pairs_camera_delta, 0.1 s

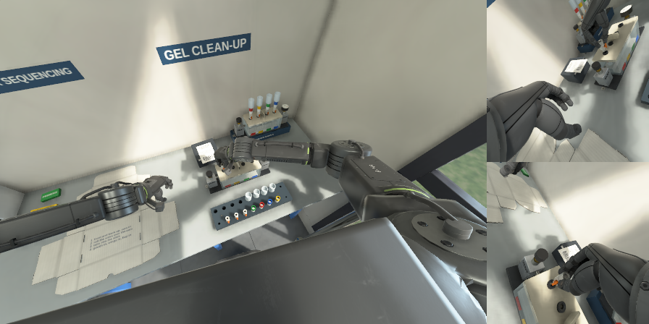R -90 11 696, -5 53 84, -79 -54 30, 7, tips 12 28 105, 21 46 107, 5 48 105, -9 36 47, -18 35 43. L -277 111 585, -1 55 83, -7 83 -55, 34, tips 13 -16 104, 20 -62 105, 5 -62 105, -9 -34 55, -18 -33 50. Base. Head -14 56. Camera 1531, 0 -56 -83

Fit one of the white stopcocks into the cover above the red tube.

R: position x=+0 y=+3 z=+4 rotation rx=-0.5 ry=+1.7 rz=+3.1 grip=-7 thumb thumb_x=+3 thumb_y=+14 thumb_z=-4 index index_x=-4 index_y=-11 index_z=-4 middle middle_x=+0 middle_y=-4 middle_z=-2 ring ring_x=+0 ring_y=+0 ring_z=+0 little little_x=+0 little_y=+0 little_z=+0 | L: position x=+0 y=+0 z=+0 grip=+1 thumb thumb_x=+0 thumb_y=+0 thumb_z=+0 index index_x=+0 index_y=+1 index_z=+0 middle middle_x=+0 middle_y=+0 middle_z=+0 little little_x=+0 little_y=+0 little_z=+0 | base forward=+0 left=+0 turn_left=+0.0
